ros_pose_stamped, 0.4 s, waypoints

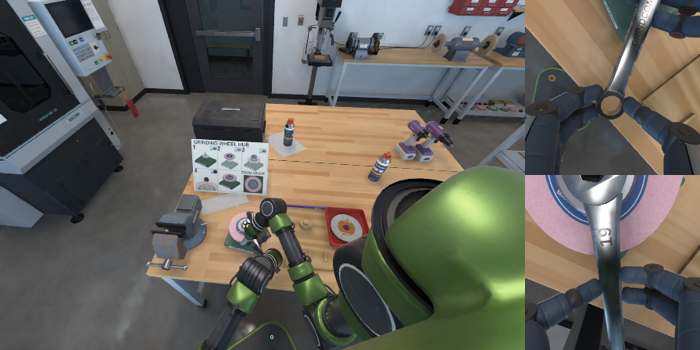R 428 -188 1023, 3 1 -100, -4 -100 -1, 16, tips 0 -18 130, 12 15 130, -12 15 130. L 320 -183 1039, 22 -6 -97, 22 -97 11, 20, tips 0 18 144, 12 -19 146, -12 -19 145. Base. Camera 102 -40 1836, 59 -33 -74, -49 -87 0
right_pose: {position: {x: 0.4280, y: -0.1876, z: 1.0233}, orientation: {x: -1.000, y: 0.019, z: -0.017, w: 0.003}}
right_gripper: {position: 0.0155}
right_thumb: {thumb_x: 0.0000, thumb_y: -0.0176, thumb_z: 0.1296}
right_index: {index_x: 0.0115, index_y: 0.0151, index_z: 0.1303}
right_middle: {middle_x: -0.0115, middle_y: 0.0151, middle_z: 0.1297}
left_pose: {position: {x: 0.3196, y: -0.1832, z: 1.0395}, orientation: {x: 0.987, y: 0.114, z: 0.105, w: 0.044}}
left_gripper: {position: 0.0199}
left_thumb: {thumb_x: 0.0000, thumb_y: 0.0184, thumb_z: 0.1444}
left_index: {index_x: 0.0115, index_y: -0.0186, index_z: 0.1463}
left_middle: {middle_x: -0.0115, middle_y: -0.0187, middle_z: 0.1454}
base: {forward: 0.0000, left: 0.0000, turn_left: 0.000}

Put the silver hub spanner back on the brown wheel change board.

right_pose: {position: {x: 0.4292, y: -0.1698, z: 1.0223}, orientation: {x: -0.993, y: 0.115, z: -0.016, w: 0.003}}
right_gripper: {position: 0.0004}
right_thumb: {thumb_x: 0.0000, thumb_y: -0.0115, thumb_z: 0.1268}
right_index: {index_x: 0.0115, index_y: 0.0099, index_z: 0.1277}
right_middle: {middle_x: -0.0115, middle_y: 0.0132, middle_z: 0.1297}
left_pose: {position: {x: 0.3249, y: -0.1382, z: 1.0371}, orientation: {x: 0.994, y: 0.006, z: 0.099, w: 0.054}}
left_gripper: {position: 0.0049}
left_thumb: {thumb_x: 0.0000, thumb_y: -0.0005, thumb_z: 0.1364}
left_index: {index_x: 0.0115, index_y: -0.0032, index_z: 0.1400}
left_middle: {middle_x: -0.0115, middle_y: -0.0063, middle_z: 0.1411}
